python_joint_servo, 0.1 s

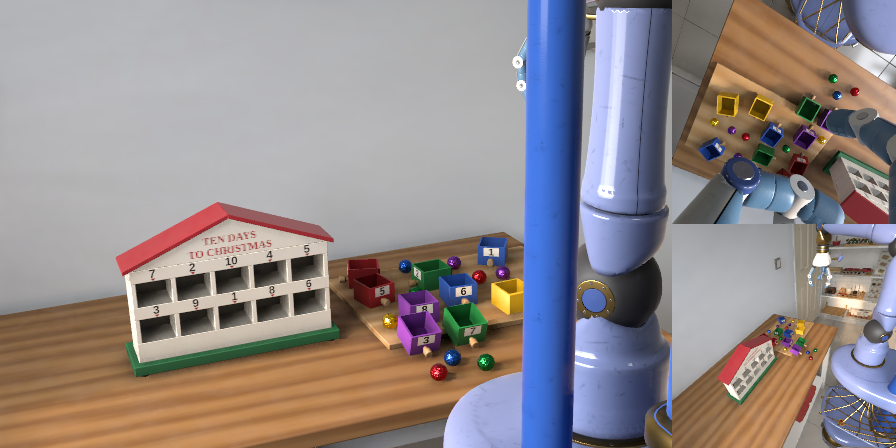R joints -36 -5 -52 88 -4 95 -106, 378 -116 386, 0 0 -100, 0 100 0, 60, tips 0 28 102, 37 22 147, -37 22 147. Torso joints 475. Base. Camera -857 625 683, 90 -29 -32, -32 -95 -5
arm.servo_j([-0.636, -0.085, -0.908, 1.535, -0.067, 1.659, -1.847])
arm.gripper.move(0.060)
arm.move_thumb(0.000, 0.028, 0.102)
arm.move_index(0.037, 0.022, 0.147)
arm.move_middle(-0.037, 0.022, 0.147)
torso.move(0.475)
base.move(0.000, 0.000, 0.000)

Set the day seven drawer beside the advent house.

arm.servo_j([-0.636, -0.101, -0.890, 1.571, -0.074, 1.627, -1.783])
arm.move_index(0.038, 0.022, 0.147)
arm.move_middle(-0.038, 0.022, 0.147)
